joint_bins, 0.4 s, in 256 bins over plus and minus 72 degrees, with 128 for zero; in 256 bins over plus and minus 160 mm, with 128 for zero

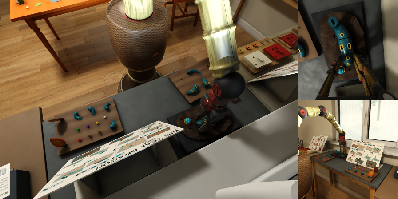R joints 10 38 31 65 0 46 99, 713 -116 59, 0 0 -100, 95 -32 -1, 46. Torso joints 195. Camera 806 -441 694, -43 27 -86, 56 83 -2

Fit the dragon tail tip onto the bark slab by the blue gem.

125 112 132 142 127 126 126 165 128
